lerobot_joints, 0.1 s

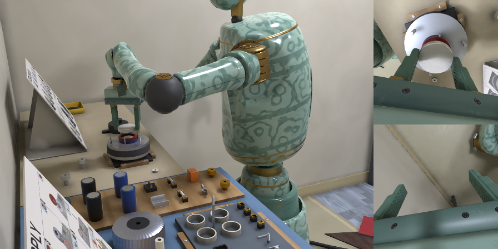R joints 57 22 123 126 83 131 -22, 34 -523 752, -2 -1 -100, 0 100 -1, 110. L joints 95 47 -77 114 132 -123 12, 469 198 928, 0 0 -100, 99 -14 0, 57. Torso joints 237. Base. Camera 267 1376 1328, 1 -95 -32, -100 0 -3
{"right_j1.pos": 57.3, "right_j2.pos": 21.7, "right_j3.pos": 122.8, "right_j4.pos": 126.2, "right_j5.pos": 83.2, "right_j6.pos": 130.7, "right_j7.pos": -22.2, "right_grip.pos": 100, "left_j1.pos": 95.0, "left_j2.pos": 46.5, "left_j3.pos": -76.7, "left_j4.pos": 114.2, "left_j5.pos": 131.6, "left_j6.pos": -123.4, "left_j7.pos": 11.6, "left_grip.pos": 51, "t1.pos": 236.8, "forward.pos": 0.0, "left.pos": 0.0, "turn_left.pos": 0.0}

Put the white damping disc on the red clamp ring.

{"right_j1.pos": 57.3, "right_j2.pos": 21.7, "right_j3.pos": 122.8, "right_j4.pos": 126.2, "right_j5.pos": 83.2, "right_j6.pos": 130.7, "right_j7.pos": -22.2, "right_grip.pos": 100, "left_j1.pos": 94.1, "left_j2.pos": 46.5, "left_j3.pos": -76.6, "left_j4.pos": 114.1, "left_j5.pos": 130.5, "left_j6.pos": -123.0, "left_j7.pos": 11.2, "left_grip.pos": 49, "t1.pos": 236.8, "forward.pos": -0.1, "left.pos": 0.1, "turn_left.pos": 0.0}
